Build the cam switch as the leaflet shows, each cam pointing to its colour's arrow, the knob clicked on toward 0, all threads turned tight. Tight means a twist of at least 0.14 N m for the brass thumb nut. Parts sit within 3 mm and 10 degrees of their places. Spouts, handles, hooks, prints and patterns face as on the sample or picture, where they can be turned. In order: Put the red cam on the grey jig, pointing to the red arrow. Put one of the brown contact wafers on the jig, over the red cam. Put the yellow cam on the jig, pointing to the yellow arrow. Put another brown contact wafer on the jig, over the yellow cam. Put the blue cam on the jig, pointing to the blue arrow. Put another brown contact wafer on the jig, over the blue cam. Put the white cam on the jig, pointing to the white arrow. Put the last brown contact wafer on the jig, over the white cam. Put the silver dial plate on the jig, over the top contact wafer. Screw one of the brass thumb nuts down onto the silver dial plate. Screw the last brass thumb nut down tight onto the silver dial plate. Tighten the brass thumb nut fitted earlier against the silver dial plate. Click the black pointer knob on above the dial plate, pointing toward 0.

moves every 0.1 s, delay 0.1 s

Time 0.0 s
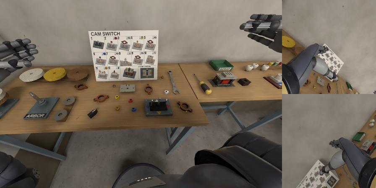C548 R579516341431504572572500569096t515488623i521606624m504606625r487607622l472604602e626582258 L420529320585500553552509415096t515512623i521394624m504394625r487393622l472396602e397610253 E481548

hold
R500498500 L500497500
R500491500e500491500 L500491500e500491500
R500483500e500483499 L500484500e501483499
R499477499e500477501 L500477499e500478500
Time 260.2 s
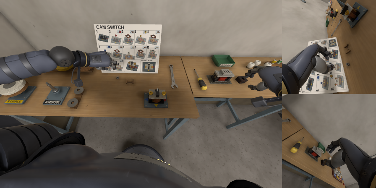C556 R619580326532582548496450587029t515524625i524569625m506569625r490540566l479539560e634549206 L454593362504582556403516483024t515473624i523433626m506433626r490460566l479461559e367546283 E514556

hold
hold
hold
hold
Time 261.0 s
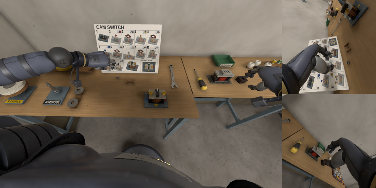C556 R619580326532582548496450587029t515524625i524569625m506569625r490540566l479539560e634549206 L453593362504582557403517483024t515473624i523433626m506433626r490460566l479461559e367546282 E514556

hold
hold
hold
hold
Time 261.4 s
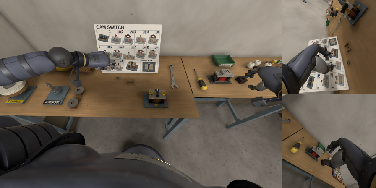C556 R619580326532582548496450587029t515524625i524569625m506569625r490540566l479539560e634549206 L453593362504582557403517483024t515473624i523433626m506433626r490460566l479461559e367546282 E514556

done
